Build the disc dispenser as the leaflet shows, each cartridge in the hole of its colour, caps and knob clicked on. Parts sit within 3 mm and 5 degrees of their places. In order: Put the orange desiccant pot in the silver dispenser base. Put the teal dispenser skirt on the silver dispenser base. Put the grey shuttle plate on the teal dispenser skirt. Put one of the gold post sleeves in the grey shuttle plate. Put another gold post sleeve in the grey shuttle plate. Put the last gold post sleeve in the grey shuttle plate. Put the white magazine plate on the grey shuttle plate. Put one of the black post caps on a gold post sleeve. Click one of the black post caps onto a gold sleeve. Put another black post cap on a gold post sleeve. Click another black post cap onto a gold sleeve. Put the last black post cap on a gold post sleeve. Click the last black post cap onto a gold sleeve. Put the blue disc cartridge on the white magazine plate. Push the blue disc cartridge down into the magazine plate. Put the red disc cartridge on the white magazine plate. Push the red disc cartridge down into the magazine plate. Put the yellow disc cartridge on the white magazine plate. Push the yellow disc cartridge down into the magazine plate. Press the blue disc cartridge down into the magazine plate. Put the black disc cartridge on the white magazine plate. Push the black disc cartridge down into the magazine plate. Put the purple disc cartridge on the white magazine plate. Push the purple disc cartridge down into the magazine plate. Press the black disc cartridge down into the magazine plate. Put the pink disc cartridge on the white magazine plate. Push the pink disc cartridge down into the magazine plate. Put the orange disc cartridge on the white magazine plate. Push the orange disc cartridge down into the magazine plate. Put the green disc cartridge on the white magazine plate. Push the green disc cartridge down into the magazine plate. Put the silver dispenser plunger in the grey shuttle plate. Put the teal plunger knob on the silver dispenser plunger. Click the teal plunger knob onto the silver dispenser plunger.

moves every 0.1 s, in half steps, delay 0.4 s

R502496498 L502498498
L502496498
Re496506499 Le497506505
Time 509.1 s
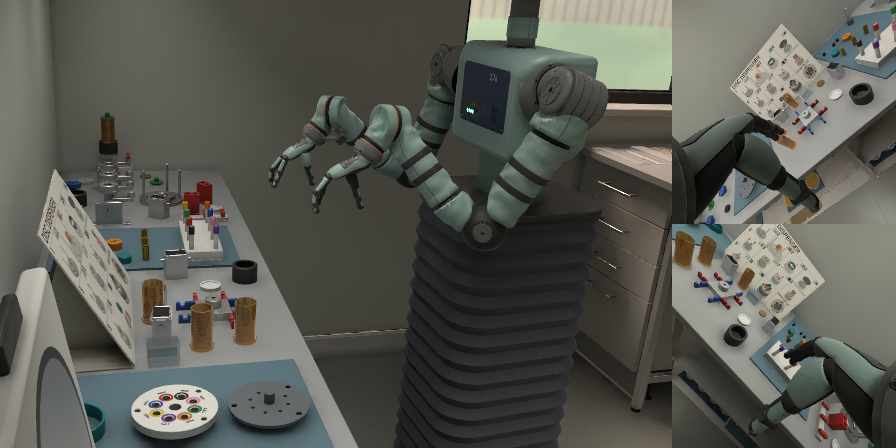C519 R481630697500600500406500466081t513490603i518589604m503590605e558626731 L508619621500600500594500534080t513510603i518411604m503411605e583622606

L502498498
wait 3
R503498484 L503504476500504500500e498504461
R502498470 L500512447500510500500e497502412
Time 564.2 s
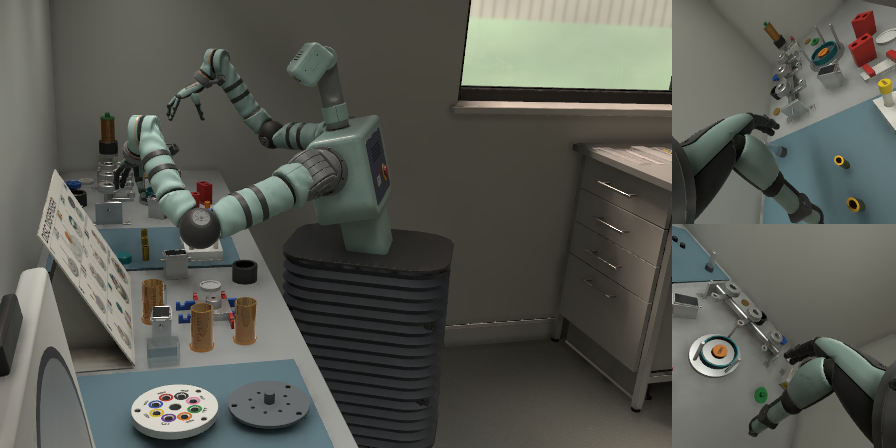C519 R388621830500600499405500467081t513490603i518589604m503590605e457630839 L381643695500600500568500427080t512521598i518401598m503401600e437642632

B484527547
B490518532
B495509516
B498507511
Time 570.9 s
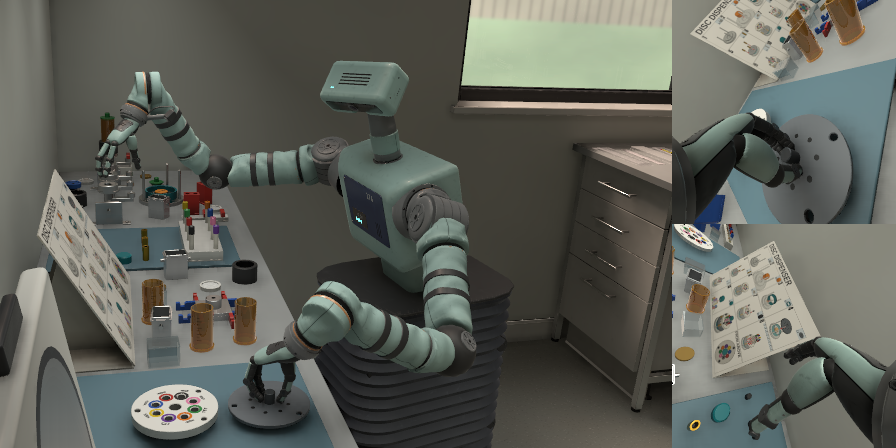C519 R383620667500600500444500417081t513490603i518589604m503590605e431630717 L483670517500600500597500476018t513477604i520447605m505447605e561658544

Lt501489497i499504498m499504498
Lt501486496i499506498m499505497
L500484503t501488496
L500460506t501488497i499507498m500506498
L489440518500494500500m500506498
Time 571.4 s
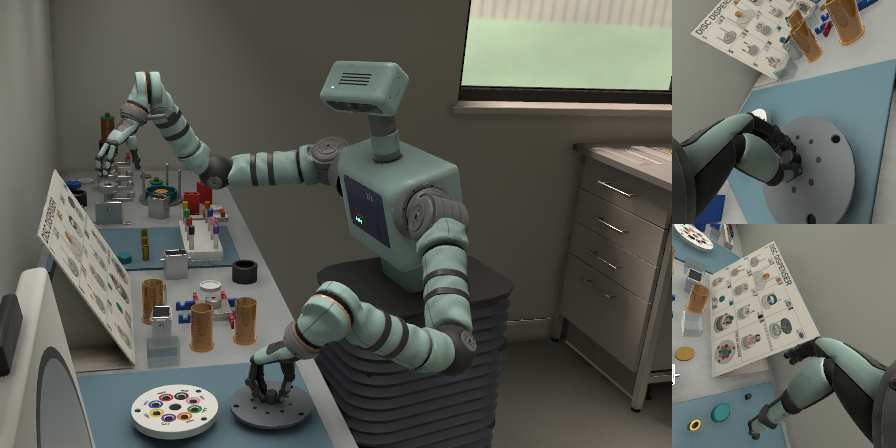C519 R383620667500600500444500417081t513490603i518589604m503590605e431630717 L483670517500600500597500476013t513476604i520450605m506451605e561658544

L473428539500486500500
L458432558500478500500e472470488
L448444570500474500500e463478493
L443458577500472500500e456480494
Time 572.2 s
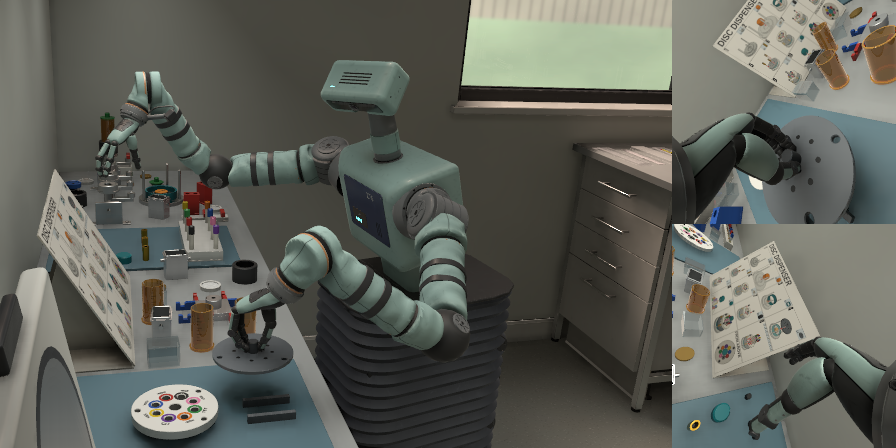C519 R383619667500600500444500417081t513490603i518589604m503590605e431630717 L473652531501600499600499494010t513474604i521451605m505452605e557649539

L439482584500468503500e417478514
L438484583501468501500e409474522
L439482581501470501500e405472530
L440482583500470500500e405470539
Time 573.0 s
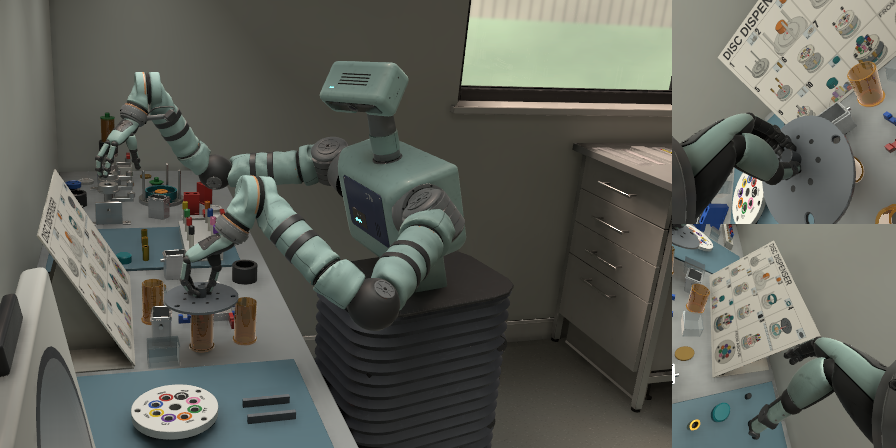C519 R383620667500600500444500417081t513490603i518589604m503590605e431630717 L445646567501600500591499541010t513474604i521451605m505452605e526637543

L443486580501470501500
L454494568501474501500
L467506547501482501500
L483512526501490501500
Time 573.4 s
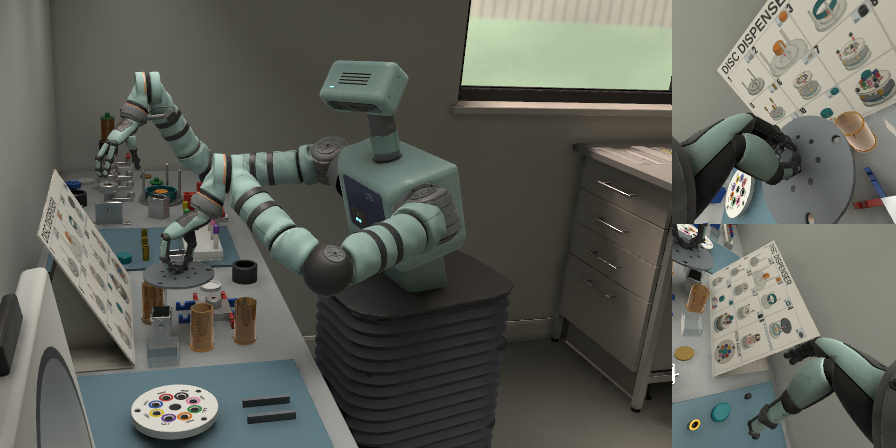C519 R383620667500600500444500417081t513490603i518589604m503590605e431630717 L431642585501600499578500562010t513474604i521451605m505452605e506628555

L497504508
L503498500
hold
hold
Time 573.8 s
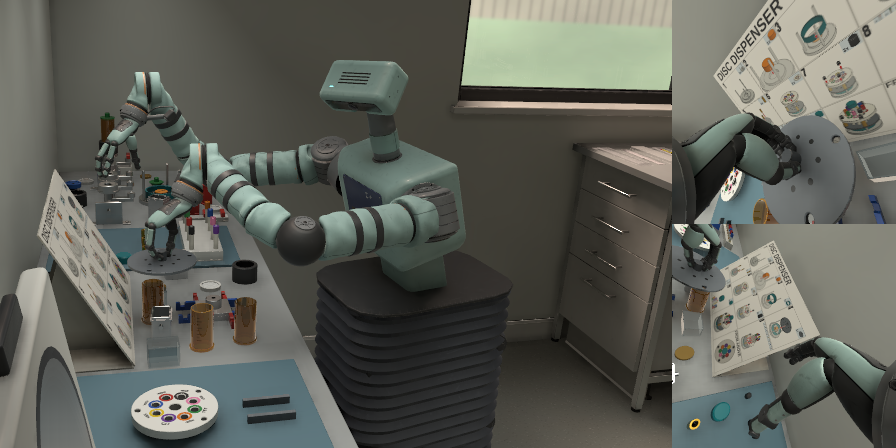C519 R383620668500600500444500417081t513490603i518589604m503590605e431630717 L421643599501600499566500575010t513474604i521451605m505452605e493620570

hold
hold
L506496497
Li498508497m500505498
hold
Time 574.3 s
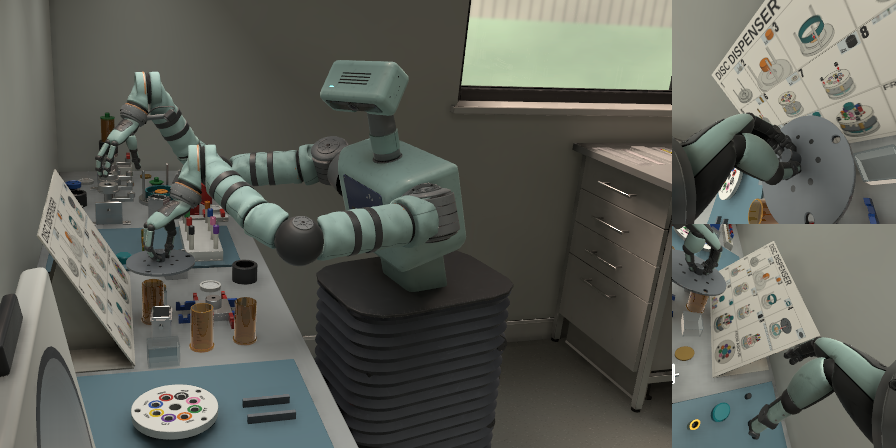C519 R383620667500600500444500417081t513490603i518589604m503590605e431630717 L420644599500600500566500575010t513474604i521451605m505452605e492621571

hold
B500497496
B500487484
B499474467
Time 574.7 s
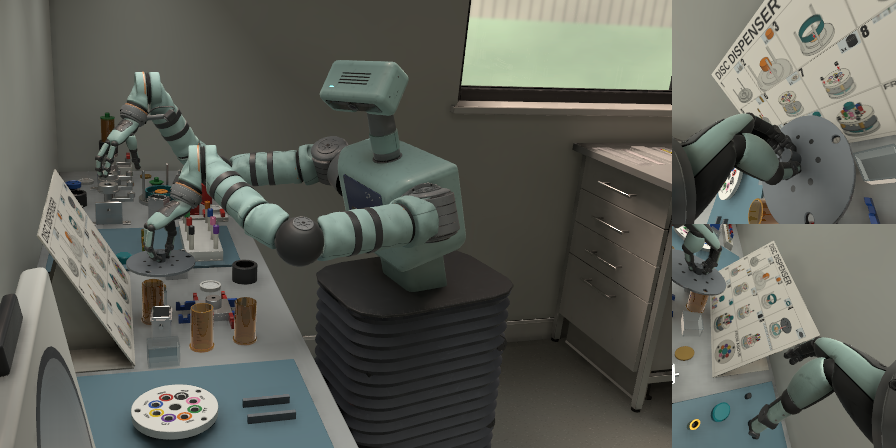C519 R383620667500600500444500417081t513490603i518589604m503590605e431630717 L421644599500600500566500575010t513474604i520451605m505452605e492621571

B497462453
B496454442
B496449436
B496449435
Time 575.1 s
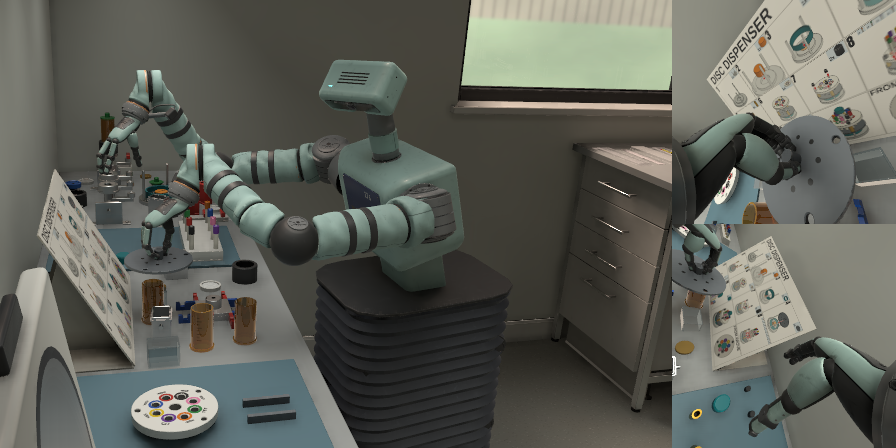C519 R382619675500600501441501419081t513490603i518589604m503590605e431630722 L417644605500600501568499573010t513474604i520451605m505452605e489621575

B496453440
B497461450
B498472463
B499485479
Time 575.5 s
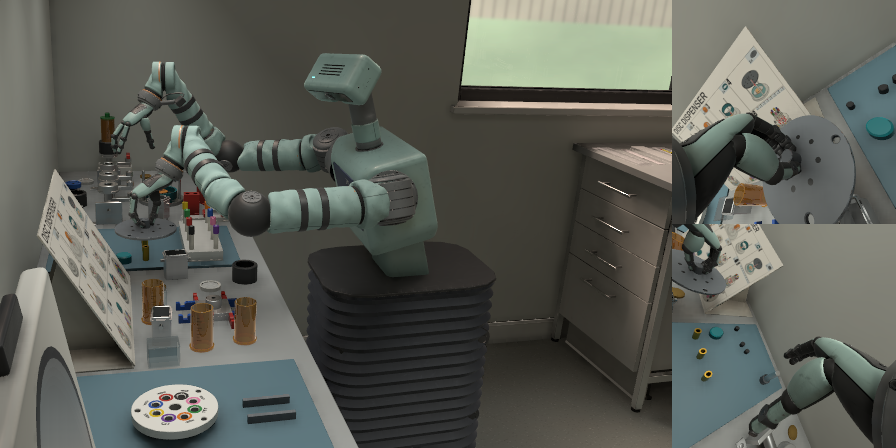C519 R377620729500600500427500431081t513490603i518589604m503590605e435630761 L399644654500600500580500559010t513474604i520451605m505452605e466621606

Lt502487496 B501492490
L504496488 B505487484
B509475468
B511462453
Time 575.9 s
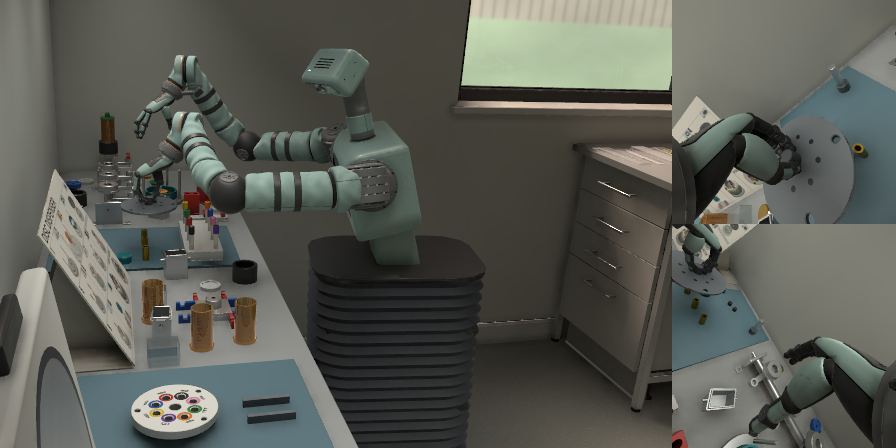C519 R381620769500600499419500442081t513490603i518589604m503590605e444630795 L393644691500600499588500548010t513474604i520451605m505452605e451621637

B513453442
B514449437
B514450437
B513455443
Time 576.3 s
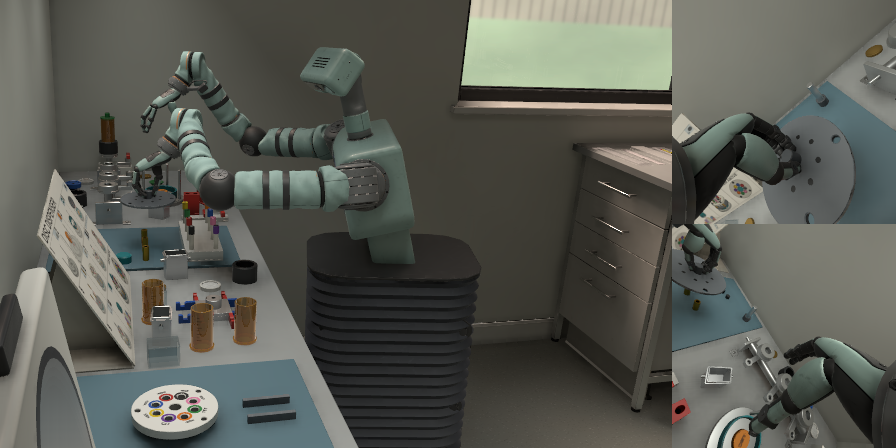C519 R383619784500600501414501448081t513490603i518589604m503590605e446630808 L388644707500600501591499541010t513474604i520451605m505452605e444621650

B510464455
B507476470
B503489486
hold
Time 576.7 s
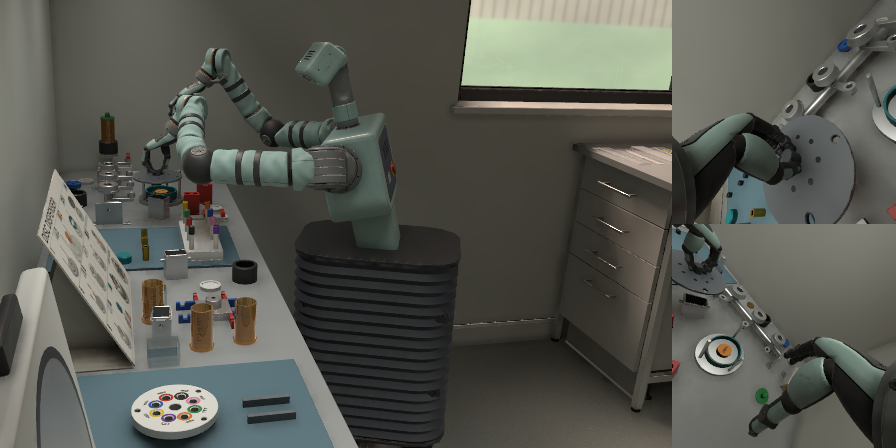C519 R392620840500600499406500466081t513490603i518589604m503590605e459630847 L383644762500600499597500523010t513474604i520451605m505452605e426621692

hold
hold
hold
hold
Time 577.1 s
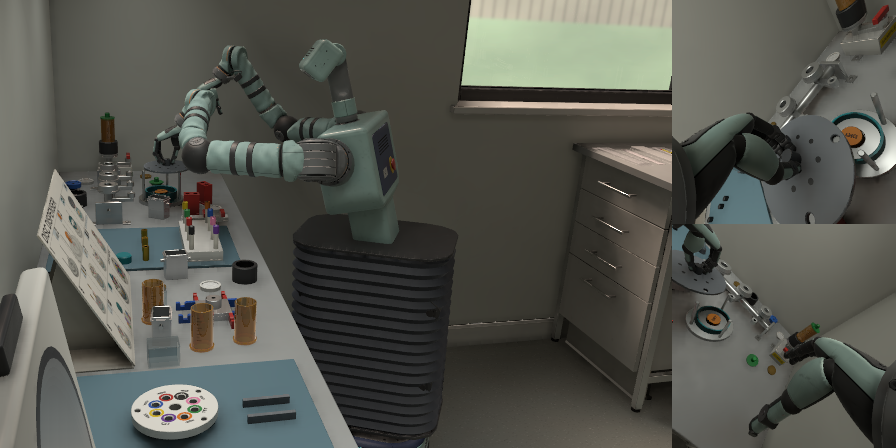C519 R399620860500600499404500473081t513490603i518589604m503590605e468630866 L384644783500600499599500515010t513474604i520451605m505452605e421621714

hold
hold
hold
hold
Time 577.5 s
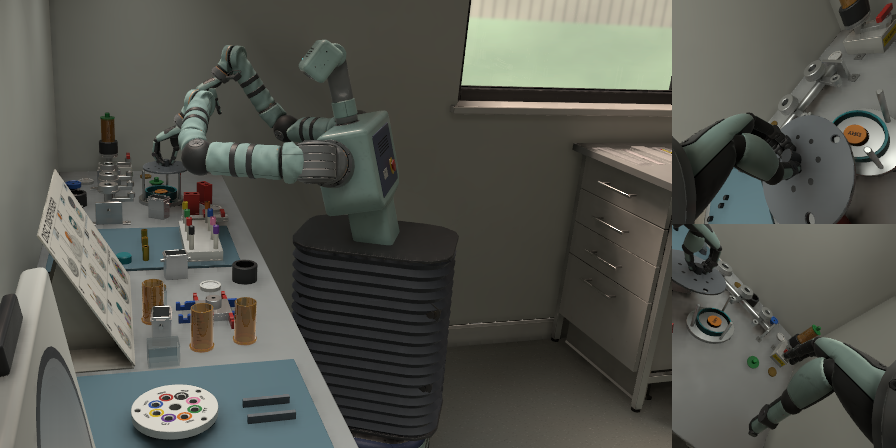C519 R399620859500600500404500473081t513490603i518589604m503590605e468630865 L384644782500600500599500515010t513474604i520451605m505452605e421621715

L499486510
L493478523
L482486544500498502500
L474496563
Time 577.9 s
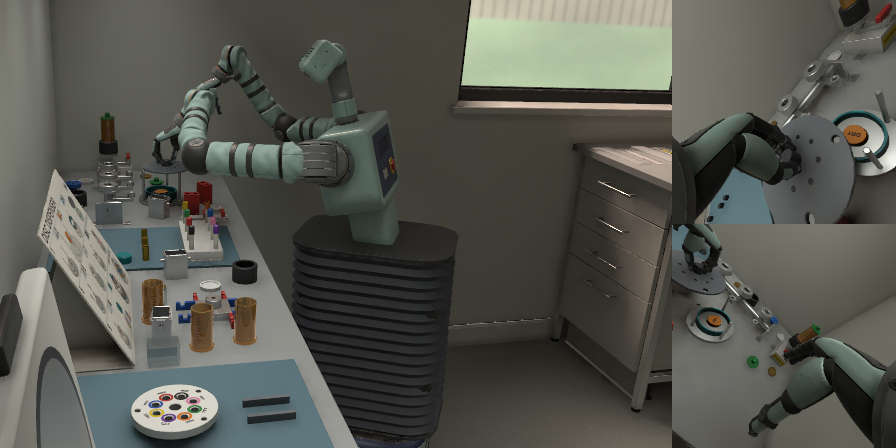C519 R399620859500600500404500473081t513490603i518589604m503590605e468630865 L384644782500600500599500516010t513474604i520451605m505452605e421621715

L471504571
L474510565
L485520540501500504500
L497524512
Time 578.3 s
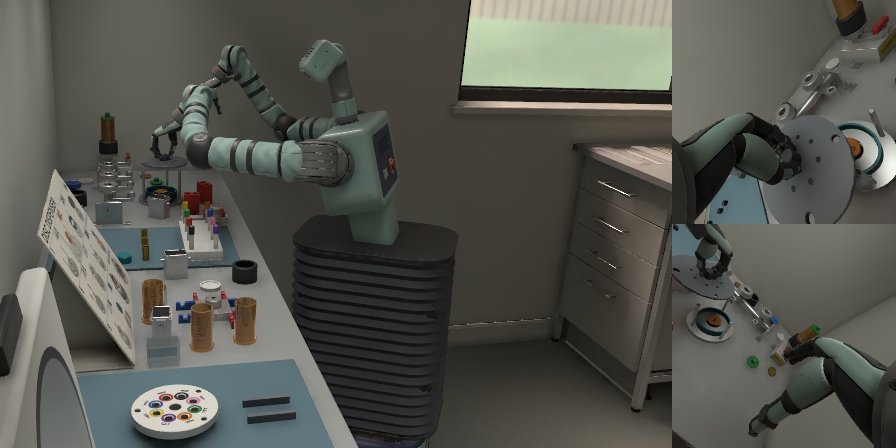C519 R399620859500600500404500473081t513490603i518589604m503590605e468630865 L380641790500600499599500516010t513474604i520451605m505452605e422619722

L502516498
hold
hold
L504496497
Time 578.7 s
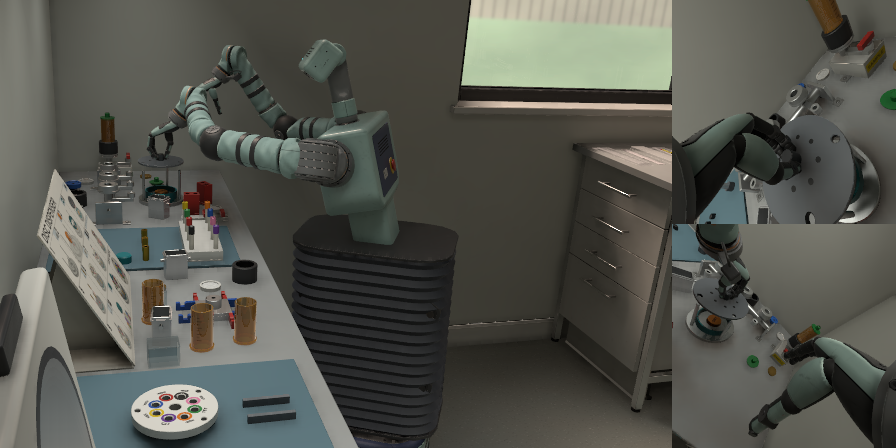C519 R399620859500600500404500473081t513490603i518589604m503590605e468630865 L375646802499600499599501517010t513474604i520451605m505452605e428617737

hold
hold
hold
hold
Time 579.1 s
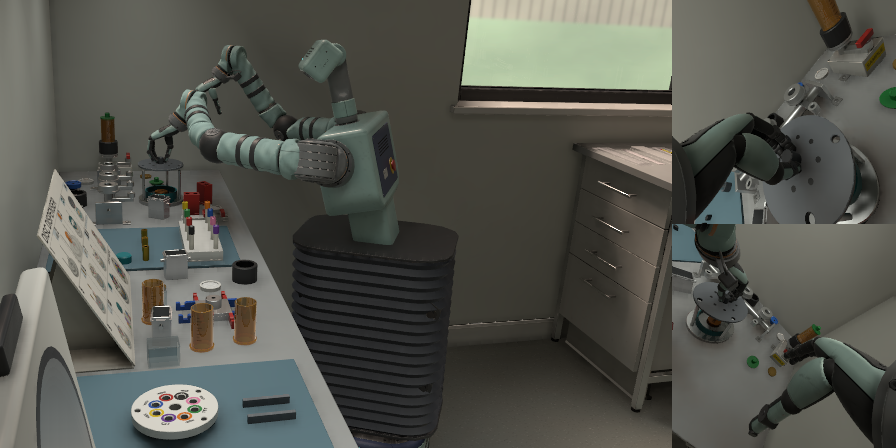C519 R399620859500600500404500473081t513490603i518589604m503590605e468630865 L375647802499600499599501517010t513474604i520451605m505452605e428618737

Lt501487496
hold
hold
hold
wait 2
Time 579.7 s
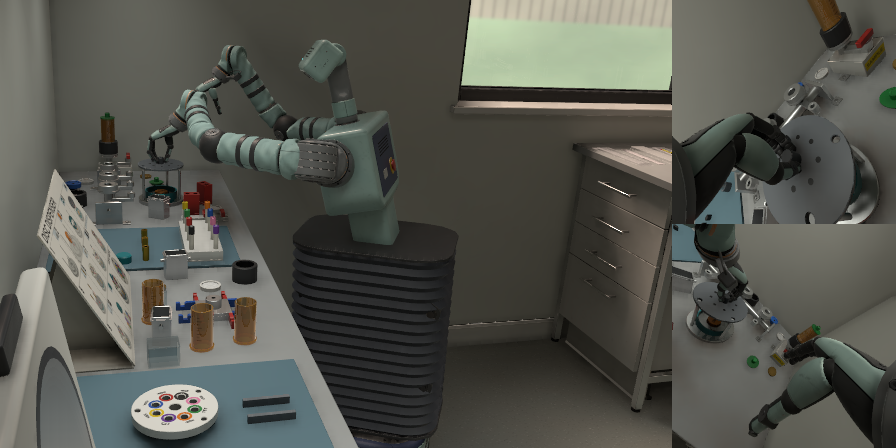C519 R399620859500600500404500473081t513490603i518589604m503590605e468630865 L375647802499600499599502517010t513474604i520451605m505452605e428618737

hold
L502500498500498500500
L504504499
L504506499500498500500
L502508496
L502510496
L504510497
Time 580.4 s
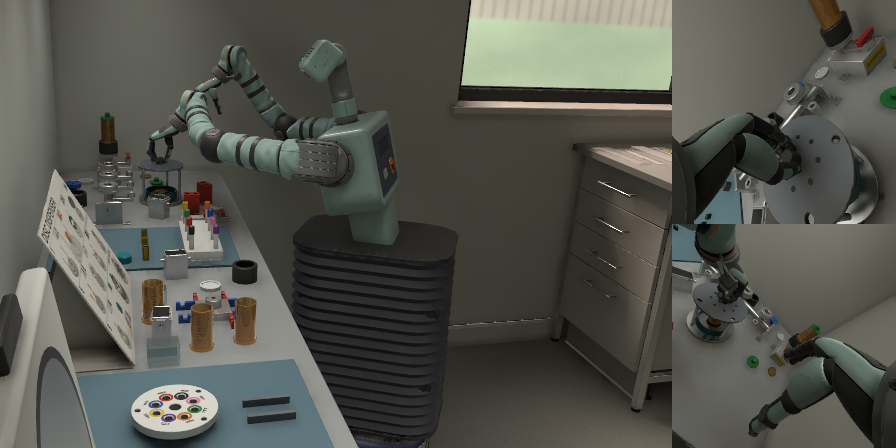C519 R399620859500600500404500473081t513490603i518589604m503590605e468630865 L375648802499600499598501518010t513474604i520451605m505452605e428618738

L504504497
hold
hold
L502514496
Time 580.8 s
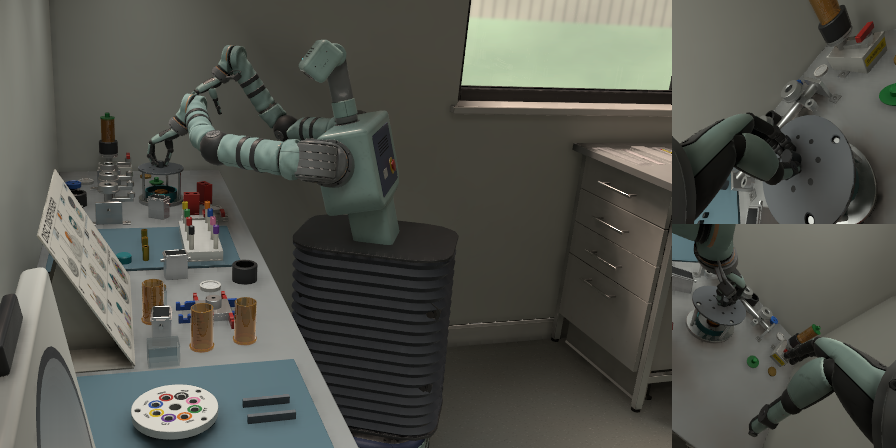C519 R399620859500600500404500473081t513490603i518589604m503590605e468630865 L375651802499600499598501518010t513474604i520451605m505452605e429620738

L502534496
L502544496
L504546497
L504542497
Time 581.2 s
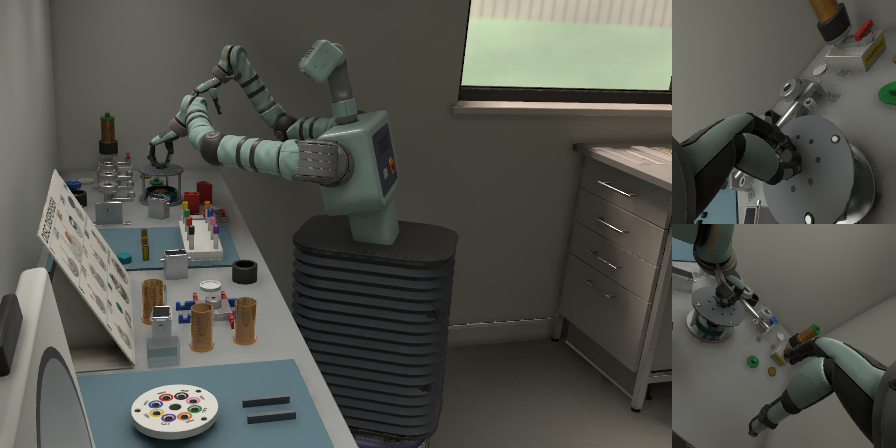C519 R399620859500600500404500473081t513490603i518589604m503590605e468630865 L375652802499600499598501518010t513474604i520451605m505452605e429620738

L504534497
L502516496
hold
hold
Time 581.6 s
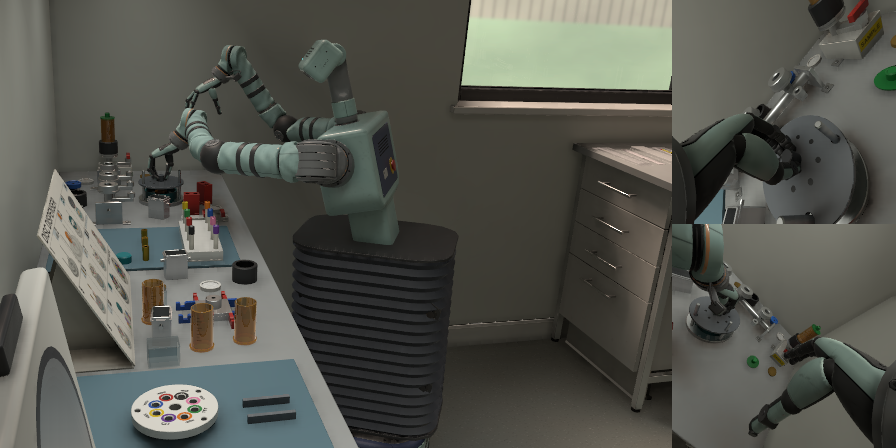C519 R399620859500600500404500473081t513490603i518589604m503590605e468630865 L375663802499600499598501518010t513474604i520451605m505452605e429626737

hold
L504496497
Lt501490497i499506498m500504498
Lt500497499i500502499m500501499
Lt500501500i500499500m500499500
Lt500501500i500499500m500499500
Lt500502500i500498500m500498500
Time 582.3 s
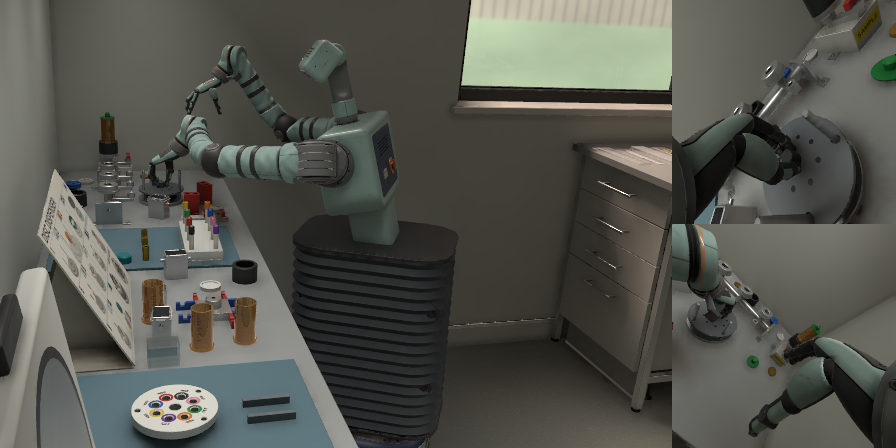C519 R399620859500600500404500473081t513490603i518589604m503590605e468630865 L376667802499600499598501518010t513474604i520451605m505452605e429628737

Lt500502500i500498500m500498500
L502492496t500505500i500493500m500493500
L502476496t500506500i499491500m500490500
L502456496t500504500m500492500
L504446497
L504440497
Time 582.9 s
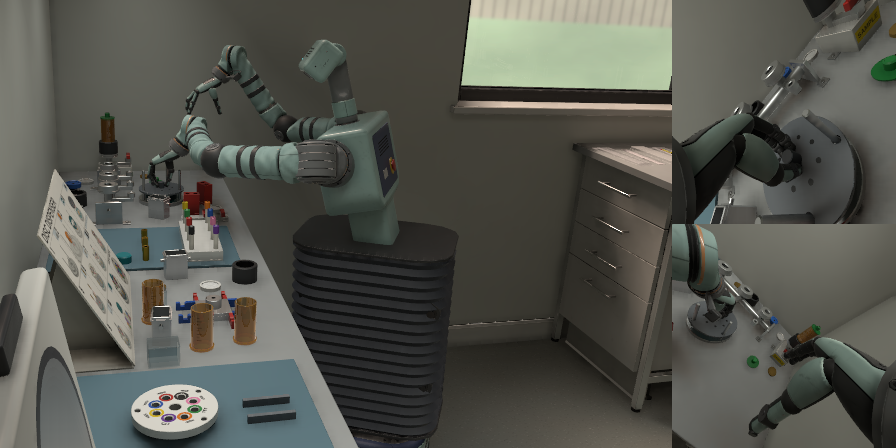C519 R399620859500600500404500473081t513490603i518589604m503590605e468630865 L376666802499600499598501518016t513477604i521448605m505449605e429628737

L503436490
L504438480500502500500e492468487
L510448449500510500500
L515460415500514500500
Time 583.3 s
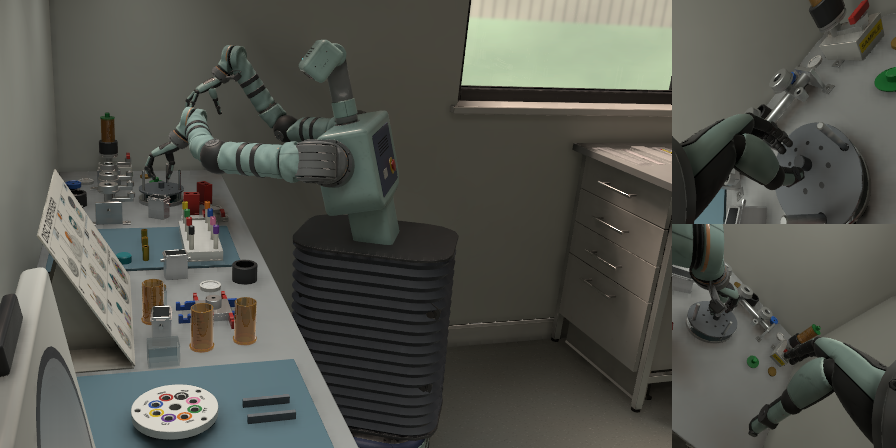C519 R399620859500600500404500473081t513490603i518589604m503590605e468630865 L375659802499600499598501518029t512482604i520440605m505440605e429625737

L517480395500516498500
L518496391500518498500
L518504391498518498500
L520508392498518498500
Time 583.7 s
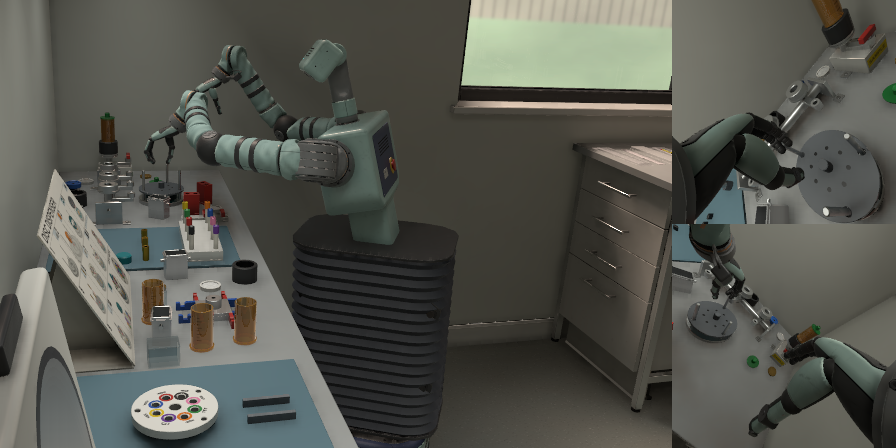C519 R399620859500600500404500473081t513490603i518589604m503590605e468630865 L376646797498600499599502515030t512482604i520439605m505439605e426620731

L520510392498518498500
L518510391498518498500
L517510393498518498500
L517510393500518498500
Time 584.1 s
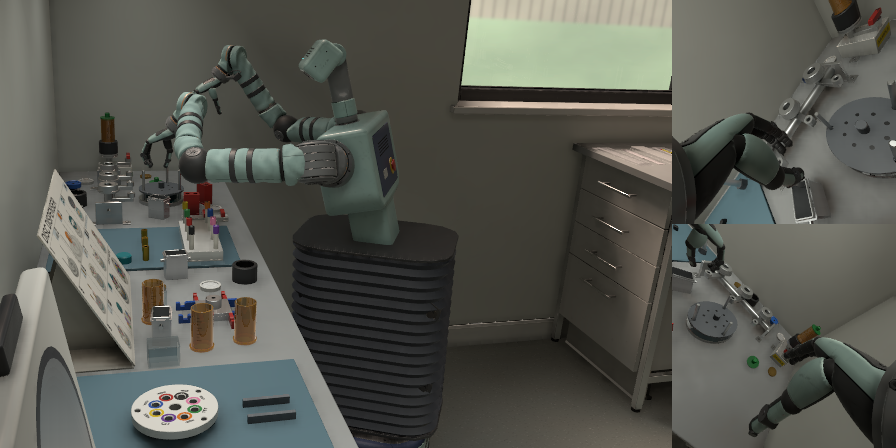C519 R399620859500600500404500473081t513490603i518589604m503590605e468630865 L380645774498600500600502502030t512482604i520439605m505439605e420625705

L518510391500518498500e547526399
L518510391498520498500e554524404
L517510393498520498500e562516407
L517510393500518498500e569510414
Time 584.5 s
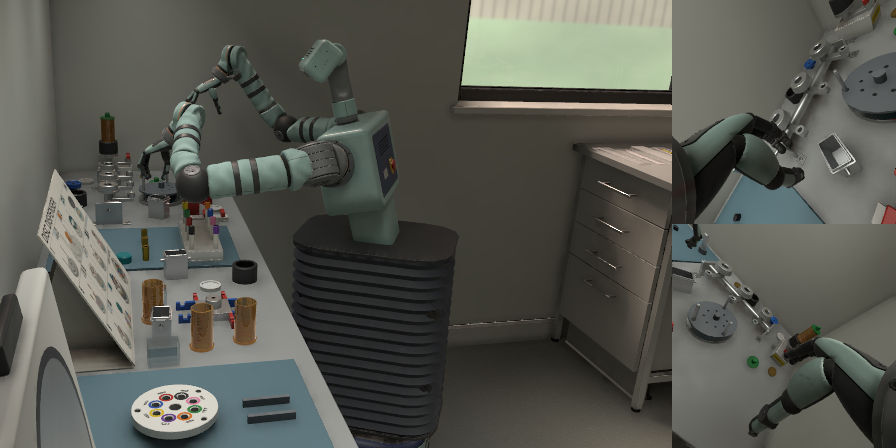C519 R399620859500600500404500473081t513490603i518589604m503590605e468630865 L383647751498600500599501487030t512482604i520439605m505439605e424630680

L517508393500518500500e574508421
L517508393498518500500e577506429
L517510395498518498500e576506441
L517510395498518498500e575512451
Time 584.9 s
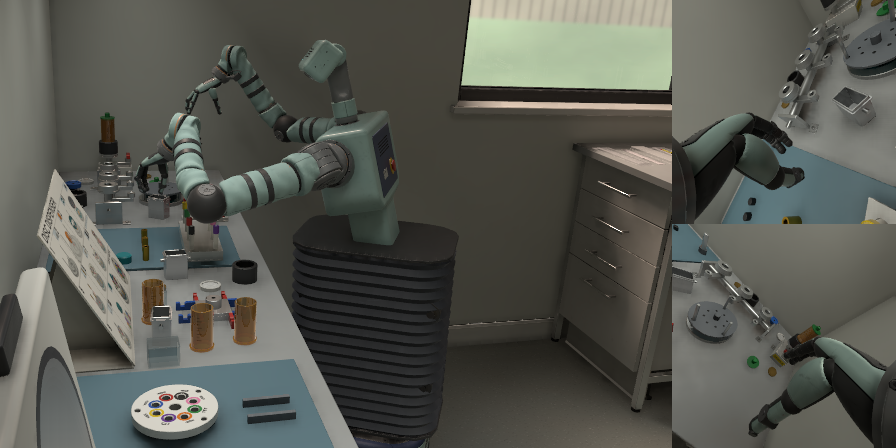C519 R399620859500600500404500473081t513490603i518589604m503590605e468630865 L387650727499600500596501473030t512482604i520439605m505439605e437634657

L517512395498516500500e571520461
L517514397500516500500e564530474
L516526405500516498500e554540487
L514540417498514498500e543544495
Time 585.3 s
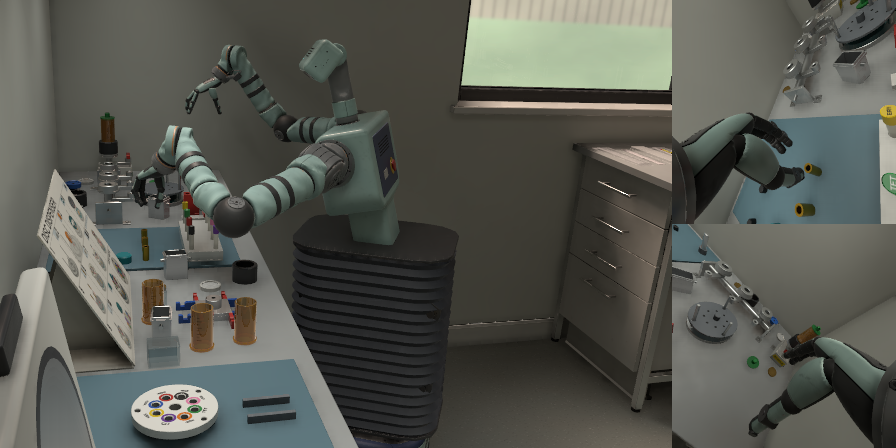C519 R399619858500600500404500473081t513490603i518589604m503590605e468630865 L390652704500600500591501459030t512482604i520439605m505439605e455636640

L510546451498508500500e528542503
L504544484e511536509
L502526498
hold
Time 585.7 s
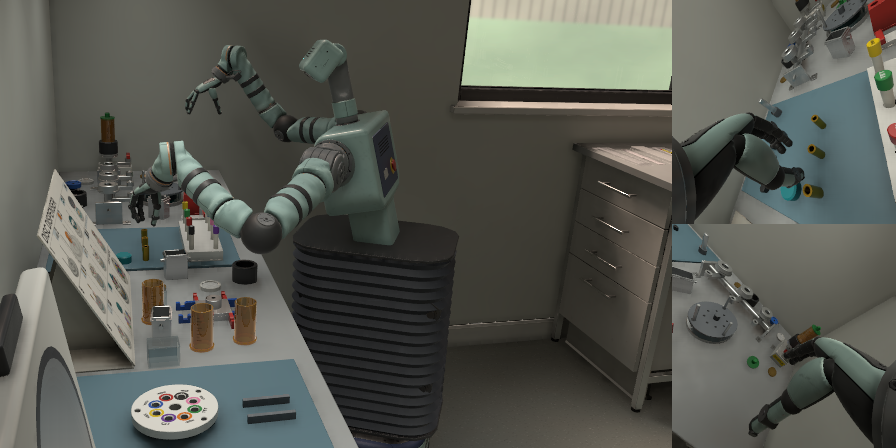C519 R399619858500600500404500473081t513490603i518589604m503590605e468630865 L393656681500600501585501448030t512482604i520439605m505439605e470642633

hold
hold
hold
hold
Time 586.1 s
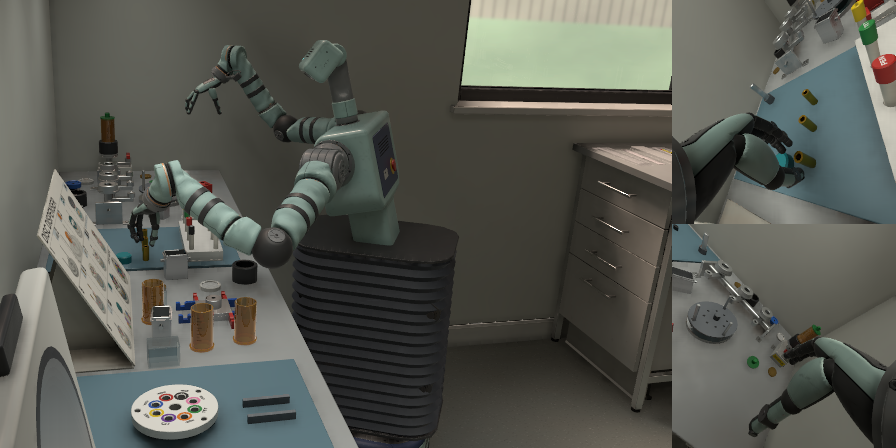C519 R399620858500600500404500473081t513490603i518589604m503590605e468630865 L394665675500600500583501444030t512482604i520439605m505439605e475650634

L501496504
hold
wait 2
L501508504
L501518506
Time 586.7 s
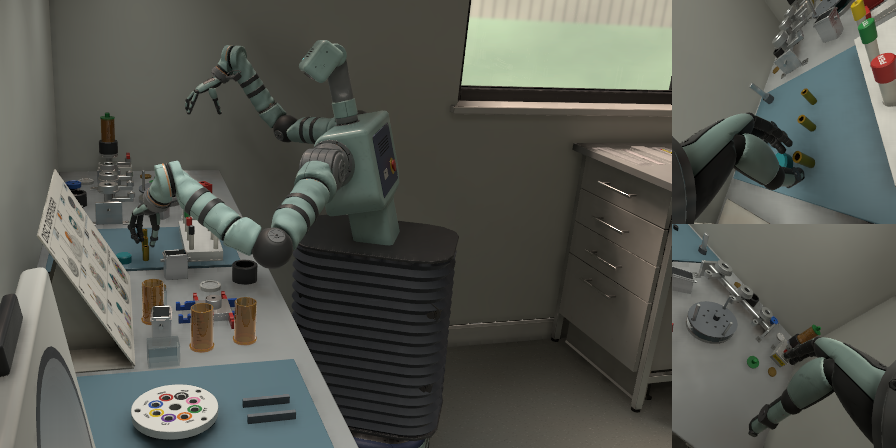C519 R399620858500600500404500473081t513490603i518589604m503590605e468630865 L394665675500600500583500445030t512482604i520439605m505439605e475649634

L501522504
L502520502
L504510500
hold
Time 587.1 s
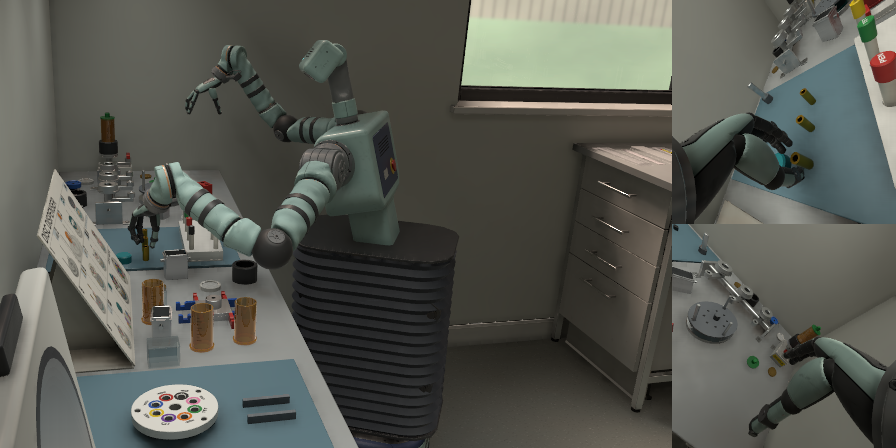C519 R399620858500600500404500473081t513490603i518589604m503590605e468630865 L394667676500600500583500445030t512482604i520439605m505439605e475650634

hold
hold
L502496498t500495500i500505500m500505500
L502496496500502500500
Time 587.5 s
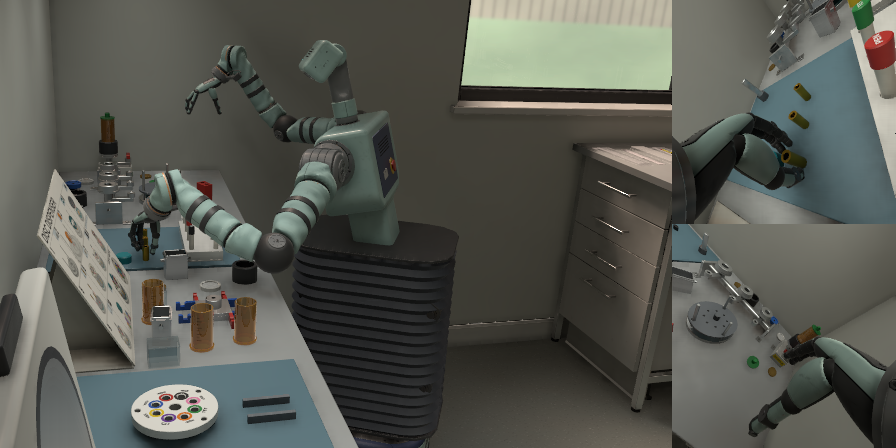C519 R399620858500600500404500473081t513490603i518589604m503590605e468630865 L394671676500600500583500445030t512482604i520439605m505439605e476653635

Lt500495500i500505500m500505500
Lt500496500i500505500m500505500
Lt500496500i500505500m500505500
Lt500496500i500505500m500505500
Lt500496500i500506500m500505500
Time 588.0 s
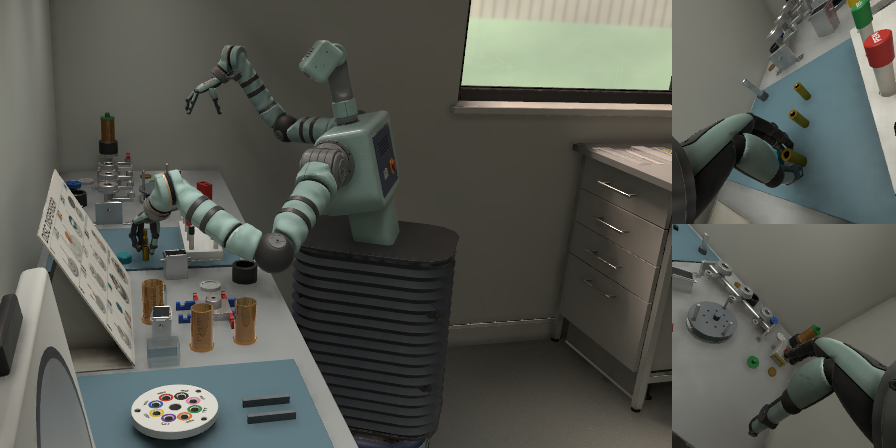C519 R399620858500600500404500473081t513490603i518589604m503590605e468630865 L394671675500600500583500444022t512478604i520444605m505444605e476653635

Lt500496500i500500499
Lt500496500m500500499
L504494500t500496499i499504499m500503499
L504476500t501493498i499508499m500505498
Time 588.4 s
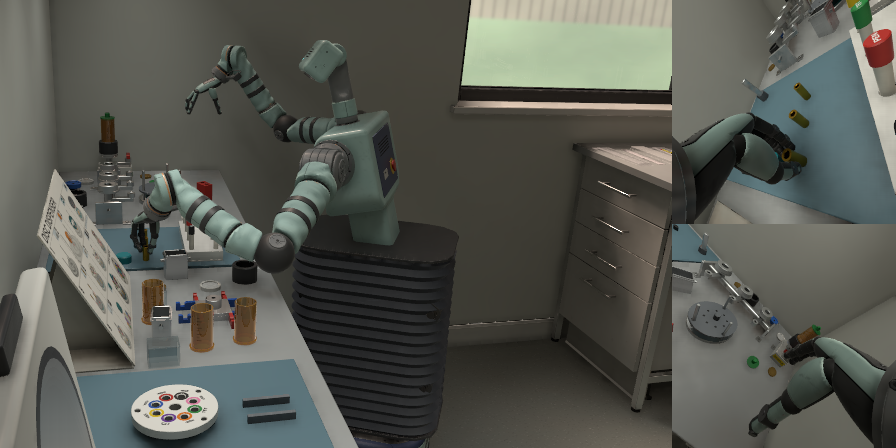C519 R399620858500600500404500473081t513490603i518589604m503590605e468630865 L394671675500600500583500444012t513474604i520448606m505449606e476653635

L502454502e483474494
L499438512t501491497i499507498m500505498e474462495
L497432526e466452496
L489436553t501490497e449448504
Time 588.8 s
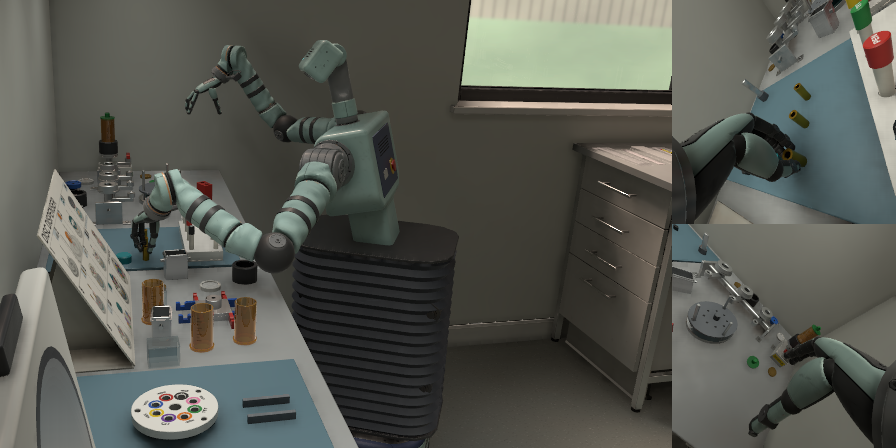C519 R399620858500600500404500473081t513490603i518589604m503590605e468630865 L395670675500600500583500444010t513472605i520449606m505450606e476653635

L482448582t501489497i499507498e434452516
L476460598500500500500t501488496m499505498e426458527
L475470604t502487496e423472539
L477476604i498508497e419490552
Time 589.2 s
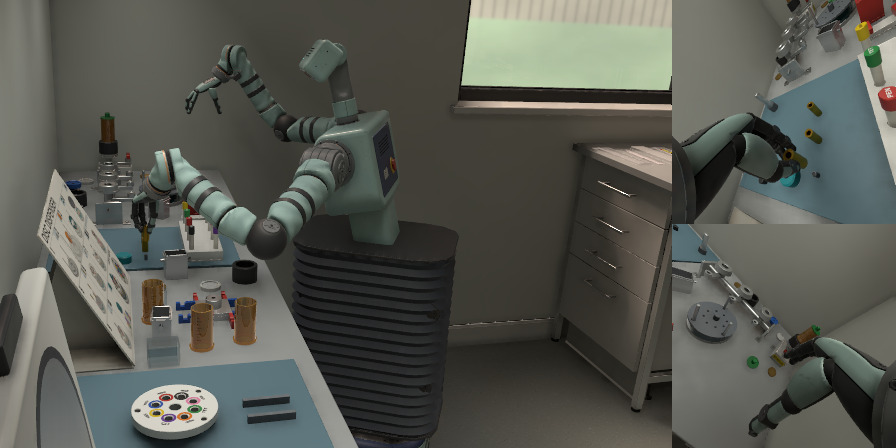C519 R399619858500600500404500473081t513490603i518589604m503590605e468630865 L393657680500600500583500444008t513472604i520451606m506452605e472644633

L477478604i498510497e420500562
L477480606e420504573
L476480608e423504581
L476480608e429502586
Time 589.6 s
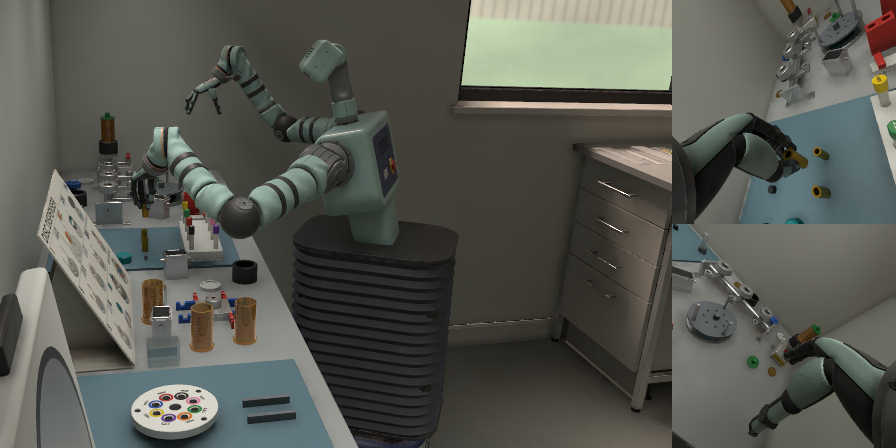C519 R399620858500600500404500473081t513490603i518589604m503590605e468630865 L388650701501600499583499444006t512471604i521450606m505453605e457635639

L476478608e436500591
L476480608e444498596
L476480608e449494600
L477480606e457492601
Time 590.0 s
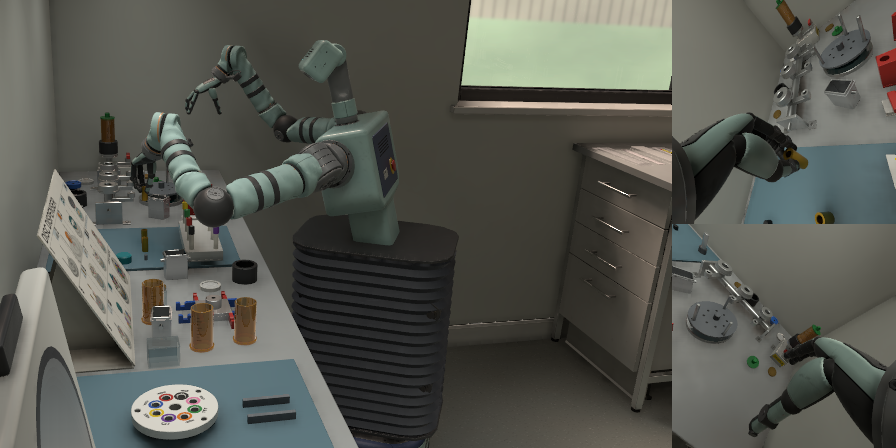C519 R399620858500600500404500473081t513490603i518589604m503590605e468630865 L382646724501600499583499444006t512471604i521450606m505454605e440634653

L477480606
L477480606
L477480606
L477480606i497511496m500502499
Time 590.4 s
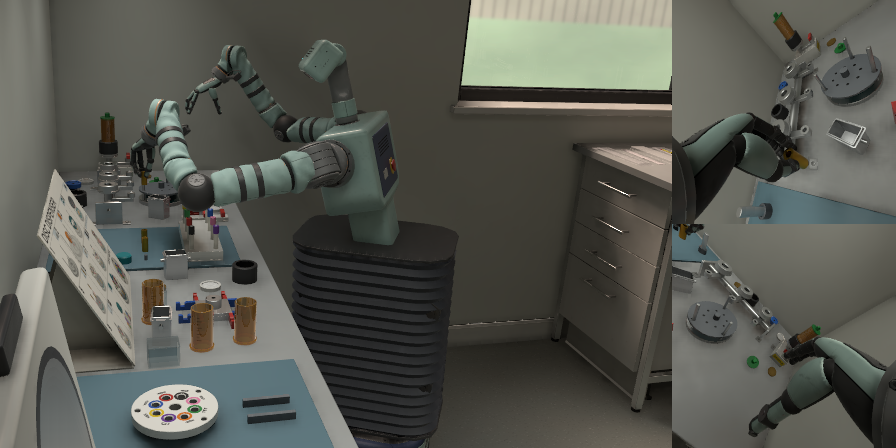C519 R399620859500600500404500473081t513490603i518589604m503590605e468630865 L376642747501600499583499444006t512471604i521450606m505454605e427632673

L479484606
L479494602
L481506590
L491522559
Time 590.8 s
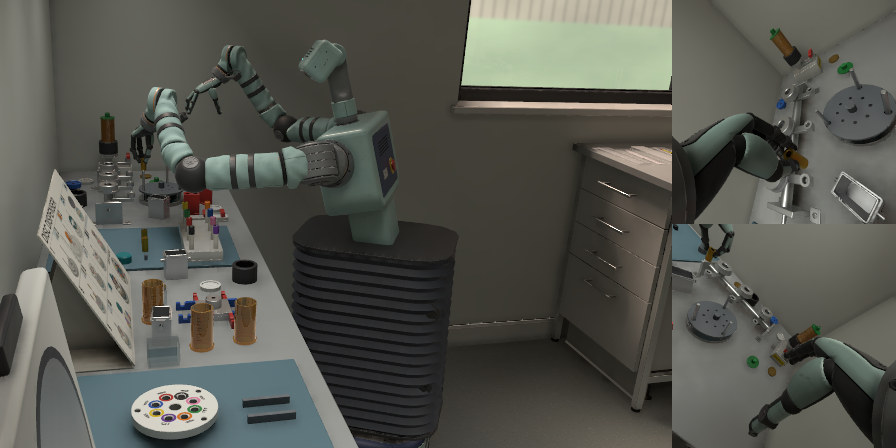C519 R399620859500600500404500473081t513490603i518589604m503590605e468630865 L370638770501600499583499444006t512471604i521450606m505454605e421627695

L499530526
L501526506t503490497i498510496m501501500
L502516500t503491497i498509496m501500500
L504508499
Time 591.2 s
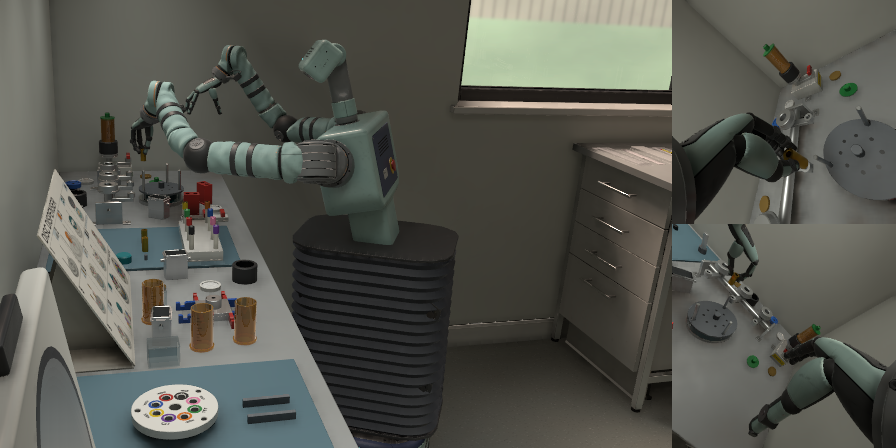C519 R399620859500600500404500473081t513490603i518589604m503590605e468630865 L365639791501600499583499444006t512471604i521450606m505454605e422621718

L504504499
Li498509497
L502498496
hold
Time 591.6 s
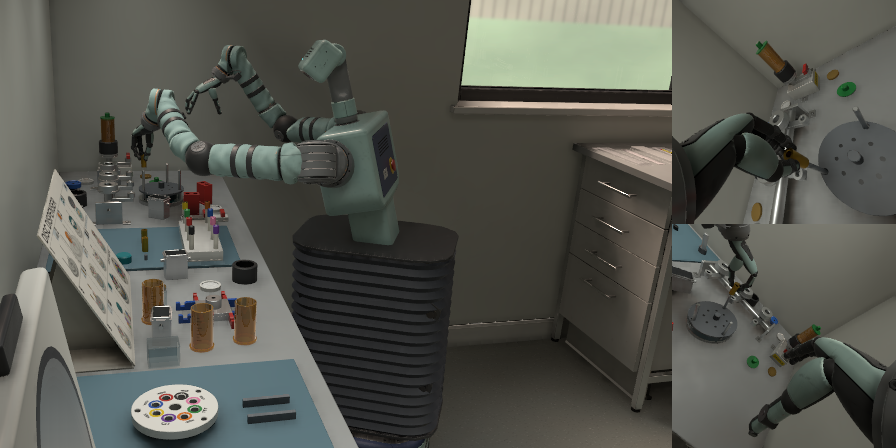C519 R399620859500600500404500473081t513490603i518589604m503590605e468630865 L364644793500600500583500444007t513471604i521450606m505454605e422623721

hold
hold
hold
hold
